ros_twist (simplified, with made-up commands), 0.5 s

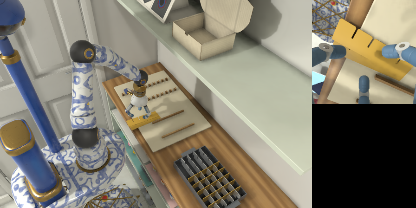R 385 108 65, -9 3 -100, 97 -22 -9, 58, tips 0 -37 138, 32 19 139, -32 19 138. Base. Camera -97 -723 1126, 41 57 -72, 80 -60 -1

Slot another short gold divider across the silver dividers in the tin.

twist: {linear: {x: 0.000, y: 0.003, z: -0.008}, angular: {x: 0.00, y: 0.00, z: 0.00}}
gripper: {position: 0.058}
thumb: {thumb_x: 0.000, thumb_y: 0.000, thumb_z: 0.000}
index: {index_x: 0.000, index_y: 0.000, index_z: 0.000}
middle: {middle_x: 0.000, middle_y: 0.000, middle_z: 0.000}
cmd_vel: {linear: {x: 0.000, y: 0.000}, angular: {z: 0.000}}
